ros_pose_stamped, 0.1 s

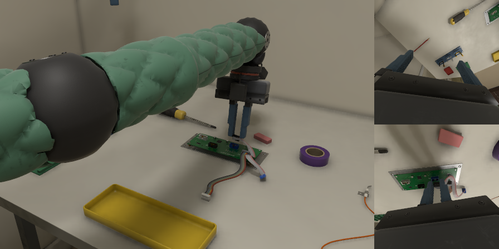R 882 310 49, -13 -22 -97, 83 -56 1, 16. L 629 627 310, 0 0 -100, 0 -100 0, 110. Camera 646 -388 431, 15 88 -45, 98 -17 -1
right_pose: {position: {x: 0.8825, y: 0.3096, z: 0.0492}, orientation: {x: 0.875, y: 0.467, z: -0.111, w: 0.065}}
right_gripper: {position: 0.0164}
left_pose: {position: {x: 0.6293, y: 0.6266, z: 0.3098}, orientation: {x: 1.000, y: 0.000, z: -0.001, w: 0.001}}
left_gripper: {position: 0.1100}

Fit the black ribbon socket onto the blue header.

right_pose: {position: {x: 0.8798, y: 0.3119, z: 0.0414}, orientation: {x: 0.860, y: 0.493, z: -0.110, w: 0.068}}
right_gripper: {position: 0.0000}
left_pose: {position: {x: 0.6294, y: 0.6261, z: 0.3100}, orientation: {x: 1.000, y: 0.000, z: 0.000, w: 0.000}}
